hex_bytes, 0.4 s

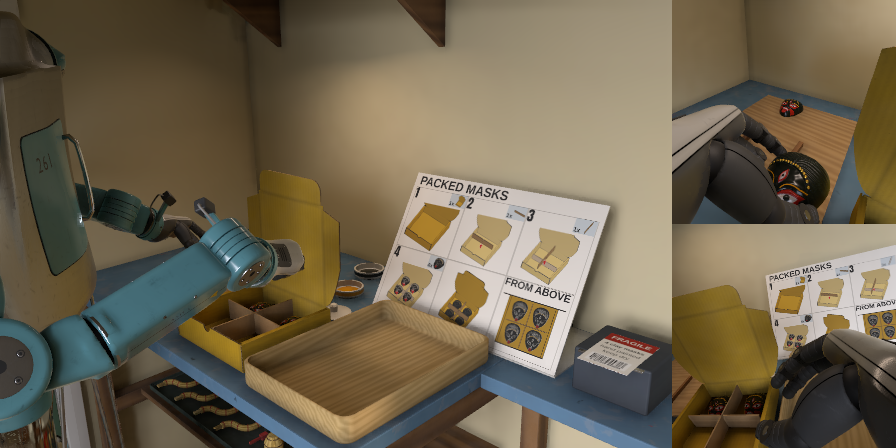R -128 360 943, -42 58 70, 86 0 51, 34, tips 15 22 124, 24 71 125, 6 71 125. L -282 454 1311, 69 73 2, 3 1 -100, 38, tips 16 -13 125, 16 -87 126, 6 -45 63. Base. Camera 571, -1 29 96, 100 3 0

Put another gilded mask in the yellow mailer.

800800800800800800A5C800800800800800800800800800854C758EF8506F3772C44800800800800800800800800800800800800
